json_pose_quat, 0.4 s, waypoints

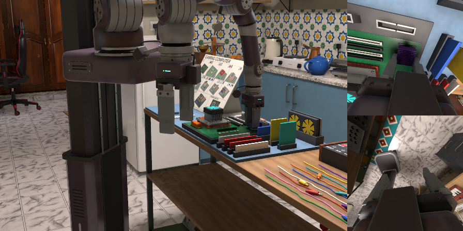R 292 -377 296, 0 0 -100, 0 -100 0, 94. L 250 535 63, 0 0 -100, 71 -70 0, 43. Base. Camera 608 -1157 512, -37 90 -24, 92 38 -1
{"right": {"position": [0.292, -0.377, 0.296], "rotation": [0.000, -1.000, 0.000, 0.001], "gripper": 0.094}, "left": {"position": [0.250, 0.535, 0.063], "rotation": [0.000, -0.923, -0.384, -0.003], "gripper": 0.043}, "base": [0.000, 0.000, 0.000]}

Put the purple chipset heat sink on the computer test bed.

{"right": {"position": [0.291, -0.377, 0.296], "rotation": [0.001, -1.000, 0.000, 0.001]}, "left": {"position": [0.250, 0.537, 0.057], "gripper": 0.037}}
